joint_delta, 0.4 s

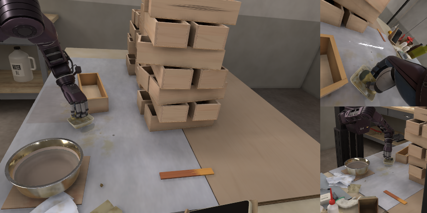R joints 113 3 -133 109 81 -75 152, 458 -34 47, -2 1 -100, 65 -76 -2, 17, tips 13 23 105, 17 54 106, 3 53 106, -10 47 102, -24 48 92. Torso joints 556. Camera 563 -776 512, 23 84 -50, 97 -21 10

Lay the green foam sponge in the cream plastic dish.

R474482496468519478549485t500504499i500498500m500499499r499500499l500500500
